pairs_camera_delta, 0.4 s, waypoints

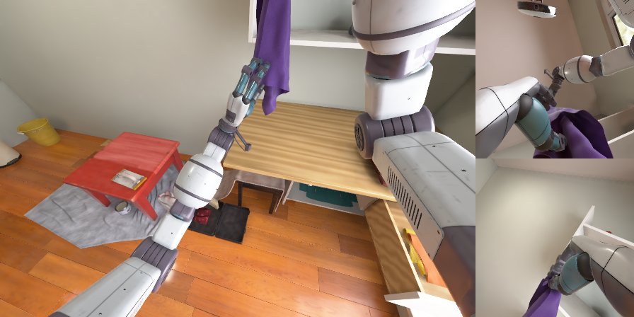R 73 -434 311, -20 9 98, -23 -97 5, 0, tips 20 46 154, 31 61 154, 7 61 153. L 71 -241 470, 60 -80 -4, 14 6 99, 70, tips 21 -13 153, 30 -103 155, 6 -103 154. Base. Head 0 46. Camera 1353, 0 -69 -72

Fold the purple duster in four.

R: position x=+0 y=+0 z=+0 thumb thumb_x=+5 thumb_y=+32 thumb_z=-13 index index_x=-3 index_y=-20 index_z=-9 middle middle_x=+0 middle_y=-6 middle_z=-3 | L: position x=-1 y=-10 z=-12 rotation rx=+0.4 ry=-0.3 rz=-0.3 grip=+1 thumb thumb_x=+0 thumb_y=+0 thumb_z=+0 index index_x=+0 index_y=+0 index_z=+0 middle middle_x=+0 middle_y=+0 middle_z=+0 | base forward=+0 left=+0 turn_left=+0.0 | head pan=+0.1 tilt=+0.0
